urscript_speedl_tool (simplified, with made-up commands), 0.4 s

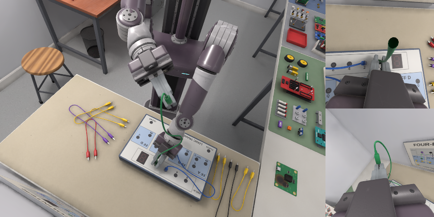R 57 332 240, 47 23 -85, -84 42 -35, 3. L 66 726 221, -37 80 -47, -78 1 62, 11. Base. Camera 806, 10 83 55, 99 -12 0

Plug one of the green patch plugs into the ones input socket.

right: speedl(in_tool([0.000, -0.002, -0.002, 0.00, 0.00, 0.00]), a=5)
right: rq_move(255)
left: speedl(in_tool([-0.012, 0.000, 0.019, 0.00, 0.00, 0.00]), a=5)
left: rq_move(254)
set_base([0.000, 0.000, 0.000])
